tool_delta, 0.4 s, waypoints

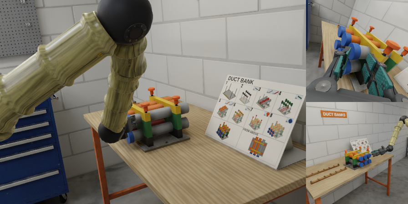R -146 383 1159, 14 22 96, 98 -15 -11, 42. Base. Camera 526, -3 25 97, 99 10 0

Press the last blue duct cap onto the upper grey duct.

R502500512499500501500 B500500500
